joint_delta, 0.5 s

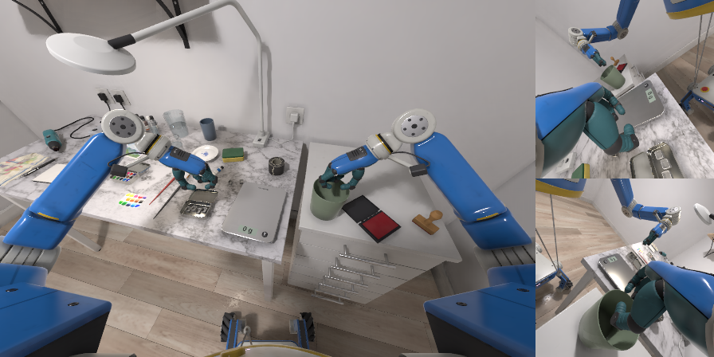R joints 33 55 -12 111 101 -90 -43, 471 -193 138, 0 9 -100, 0 100 9, 12, tips 18 28 106, 17 67 108, 6 44 74. L joints 33 55 -13 111 102 -90 -43, 471 184 137, 0 -8 -100, 0 100 -8, 13, tips 17 -27 107, 17 -67 108, 6 -44 74. Torso joints 475. Base. Head 0 45. Camera 134 -4 518, 71 0 -71, 0 -100 0

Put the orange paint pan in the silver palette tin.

R501500500500500500501501t500500500i500500500m500500500 L500500500500500500499501t500500500i500500500m500500500 B500484502 E501500
